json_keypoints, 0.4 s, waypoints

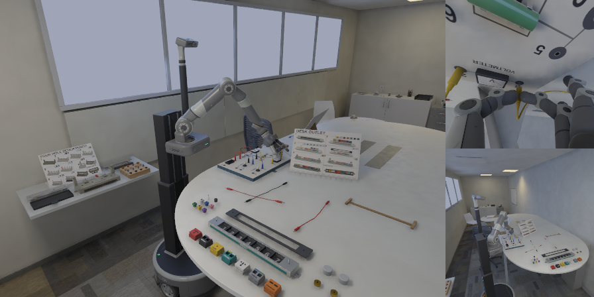R 608 406 53, 64 6 -77, -12 99 -3, 4, tips 0 -16 159, 30 94 176, 0 11 161, -30 94 176. Base. Camera 1250 -1362 798, -51 79 -35, 84 54 -2
{"arm": {"points": [531.2, 398.9, 144.7, 609.6, 394.1, 53.2, 606.7, 417.7, 52.6], "thumb": [0.0, -15.9, 158.8], "index": [30.3, 94.0, 176.1], "middle": [0.0, 11.1, 160.7], "ring": [-30.3, 94.3, 176.3]}, "base": [0.0, 0.0, 0.000]}

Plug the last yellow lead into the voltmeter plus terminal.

{"arm": {"points": [531.3, 398.4, 136.5, 609.2, 396.1, 44.7, 606.5, 415.9, 44.1], "thumb": [0.0, 0.1, 148.8], "index": [30.3, 94.2, 176.0], "middle": [0.0, -13.9, 142.7], "ring": [-30.3, 94.2, 176.4]}, "base": [0.0, 0.0, 0.001]}
